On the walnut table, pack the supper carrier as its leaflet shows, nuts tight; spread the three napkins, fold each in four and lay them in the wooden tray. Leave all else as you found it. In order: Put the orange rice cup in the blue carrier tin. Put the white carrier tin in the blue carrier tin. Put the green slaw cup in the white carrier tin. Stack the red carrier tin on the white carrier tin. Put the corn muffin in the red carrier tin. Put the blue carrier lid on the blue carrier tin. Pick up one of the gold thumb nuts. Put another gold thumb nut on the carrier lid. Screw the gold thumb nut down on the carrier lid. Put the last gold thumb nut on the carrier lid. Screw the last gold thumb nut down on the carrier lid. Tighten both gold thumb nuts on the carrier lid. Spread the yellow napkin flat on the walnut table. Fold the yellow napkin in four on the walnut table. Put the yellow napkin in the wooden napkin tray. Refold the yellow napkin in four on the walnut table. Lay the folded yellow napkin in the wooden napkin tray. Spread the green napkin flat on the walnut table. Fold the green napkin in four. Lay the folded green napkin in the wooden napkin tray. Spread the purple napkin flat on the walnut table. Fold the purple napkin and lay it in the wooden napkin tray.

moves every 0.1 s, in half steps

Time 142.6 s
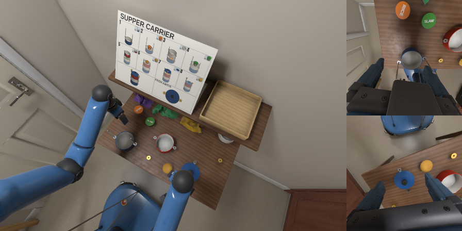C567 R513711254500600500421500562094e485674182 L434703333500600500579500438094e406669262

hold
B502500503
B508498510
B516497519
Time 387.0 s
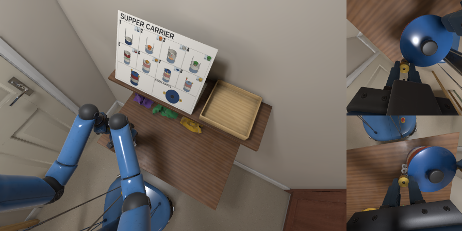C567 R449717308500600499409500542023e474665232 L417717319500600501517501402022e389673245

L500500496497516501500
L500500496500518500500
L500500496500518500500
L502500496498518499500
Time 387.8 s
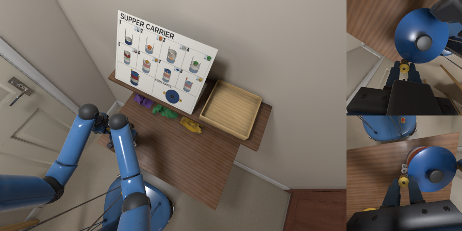C567 R449717308500600499409500542023e474665232 L417717319500600501496501400023e389673245

L502500496500518500500
L500500496500528500500
L500500496498538499500
L500500496498542499500
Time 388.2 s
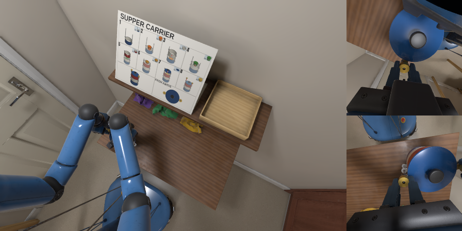C567 R449717308500600499409500542023e474665232 L417717319500600501481501402023e389673245

L500500496499544502500
L500500496499544502500
L499500497498542499500
L499500497498542499500
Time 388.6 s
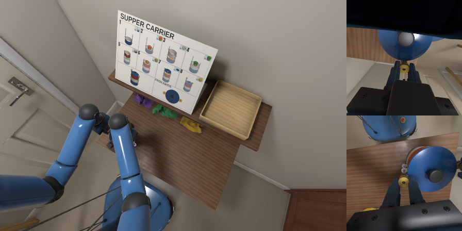C567 R449717308500600499409500542023e473665232 L417717319500600500448500414022e389673245

L499500497500542500500
L499500497500534500500
L500500496498524499500
L499500497497518501500
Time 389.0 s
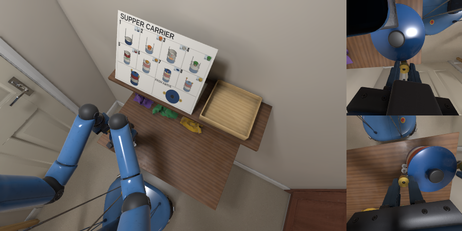C567 R449717308500600499409500542023e473665232 L417717319500600501431500428022e389673245

L499500497499518502500
L499500497500518500500
L499500497500518500500
L499500497500528500500
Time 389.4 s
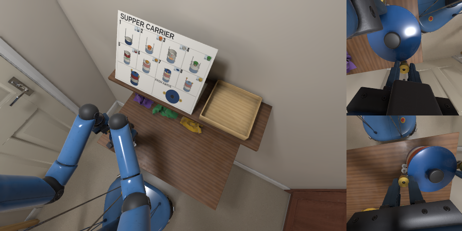C567 R449717308500600499409500542023e473665232 L418717319500600501423500436023e389673245

L499500497500538500500
L498500499498544499500
L498500499497544501500
L498500499499542502500
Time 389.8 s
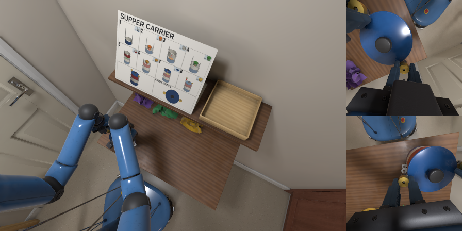C567 R449717308500600499409500542023e473665232 L418717318500600500408500462023e389673246

L498500499500538500500
L498500499500524500500
hold
L498500499500502500500
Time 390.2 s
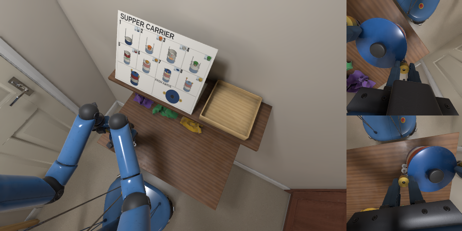C567 R449717308500600499409500542023e473665233 L417717318500600500402500479021e389673245

hold
hold
L498500499500500500513
hold
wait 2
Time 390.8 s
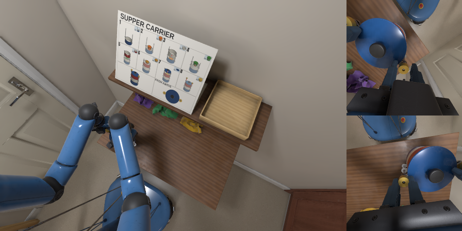C567 R449717308500600499409500542023e473665233 L417717318500600500402500480034e389673245

hold
hold
L502498501500478500500
L500498500500438500500
L500500500500412500500
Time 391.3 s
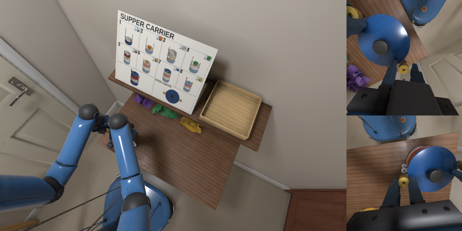C567 R449717308500600499409500542023e473665233 L417717318500600500409500459034e389673245

L500500500500404500500
L500500500500404500500
L500500500500402500500
L500500500500402500500
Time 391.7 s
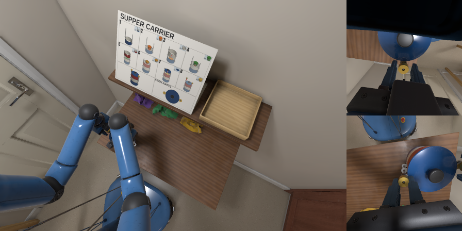C567 R449717308500600499409500542023e473665233 L417717318500600500460500408034e389673245

L500500500500404500500
L498500499500402500500
L498500499500402500500
L500498500500404500500
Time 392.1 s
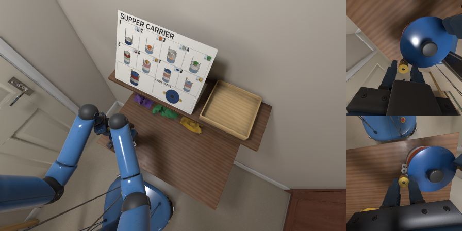C567 R449717308500600499409500542023e473665233 L417717318500600500533500406034e389673245

L500498500500402500500
L500500500500424500500
L500500500500464500500
hold
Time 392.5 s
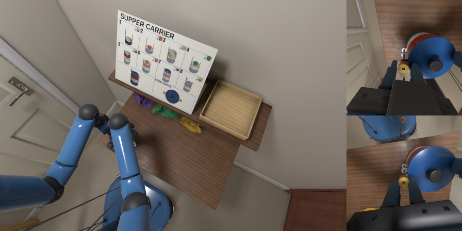C567 R449717308500600499409500542023e473665233 L417717318500600500576500435034e389673245

hold
L497500501500502500466
hold
L500500500
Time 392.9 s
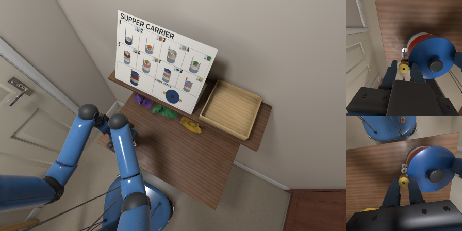C567 R449717308500600499409500542023e473665233 L417717318500600500576500435034e389673245

hold
hold
L501500498500500500500
hold
hold
